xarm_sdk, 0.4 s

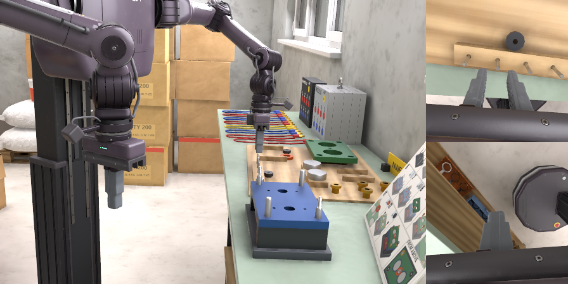R 369 -300 167, 0 0 -100, -100 0 0, 0. L 313 433 98, 0 -1 -100, 51 -86 1, 26. Base. Camera 919 -878 491, -50 83 -26, 85 52 3
right.set_servo_cartesian([369.3, -299.6, 166.7, -179.8, 0.1, -89.7])
right.set_gripper_position(0)
left.set_servo_cartesian([313.1, 432.6, 97.9, 179.7, 0.1, 30.9])
left.set_gripper_position(203)
base.move(0.0, 0.0, 0.0)

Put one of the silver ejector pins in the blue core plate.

right.set_servo_cartesian([369.5, -299.6, 166.7, -179.8, 0.1, -89.7])
right.set_gripper_position(3)
left.set_servo_cartesian([314.2, 431.4, 97.8, 179.7, 0.1, 30.9])
base.move(0.0, 0.1, 0.0)
